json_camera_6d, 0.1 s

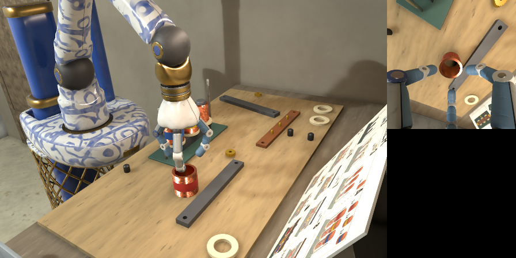R -23 65 737, 8 88 47, 82 21 -53, 61, tips 0 -39 141, 33 19 141, -33 20 140. Base. Camera 498, -9 -88 -46
{"arm": {"position": [-0.023, 0.065, 0.737], "rotation": [0.568, -0.423, 0.706, 0.819, 0.209, -0.534], "gripper": 0.061, "thumb": [0.000, -0.039, 0.141], "index": [0.033, 0.019, 0.141], "middle": [-0.033, 0.020, 0.140]}, "base": [0.000, 0.000, 0.000]}

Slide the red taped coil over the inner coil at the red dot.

{"arm": {"position": [-0.022, 0.069, 0.740], "rotation": [0.571, -0.419, 0.706, 0.817, 0.203, -0.540], "gripper": 0.062, "thumb": [0.000, -0.039, 0.141], "index": [0.033, 0.020, 0.141], "middle": [-0.033, 0.020, 0.140]}, "base": [0.000, 0.000, 0.000]}
